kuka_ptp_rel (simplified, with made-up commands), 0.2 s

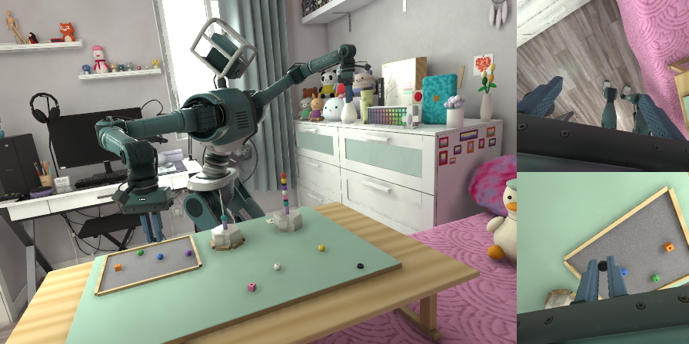R joints 91 127 -99 95 -92 82 -140, 124 -664 889, 0 -1 -100, -95 -32 0, 13. L joints 126 42 -112 74 -66 100 -151, 517 295 1134, 0 0 -100, 0 -100 0, 110. Torso joints 368. Base. Camera 649 -1224 1197, -37 90 -24, 93 35 -11

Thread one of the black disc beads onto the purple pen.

R: PTP_REL {A1 -1.37, A2 0.81, A3 4.40, A4 8.53, A5 0.57, A6 3.24, A7 3.80}
R: GRIP(0.0)
L: PTP_REL {A1 0.07, A2 -0.13, A3 0.04, A4 -0.30, A5 0.06, A6 0.19, A7 -0.14}
SET_torso({t1 -1.7})
